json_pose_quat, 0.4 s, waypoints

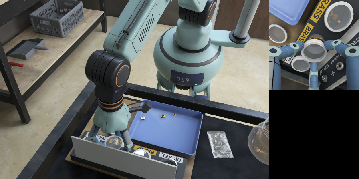R 550 -212 80, 0 0 -100, 100 -10 0, 49, tips 0 -32 146, 28 15 146, -29 17 146. Base. Camera 982 -84 668, -74 -12 -66, -16 99 0
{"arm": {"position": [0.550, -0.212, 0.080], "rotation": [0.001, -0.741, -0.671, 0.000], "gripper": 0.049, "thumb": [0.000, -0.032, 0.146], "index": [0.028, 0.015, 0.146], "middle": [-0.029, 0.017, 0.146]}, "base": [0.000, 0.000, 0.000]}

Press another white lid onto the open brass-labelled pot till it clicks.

{"arm": {"position": [0.554, -0.211, 0.076], "rotation": [0.000, -0.742, -0.671, -0.002], "gripper": 0.035, "thumb": [0.000, -0.021, 0.142], "index": [0.012, 0.006, 0.140], "middle": [-0.014, 0.009, 0.141]}}
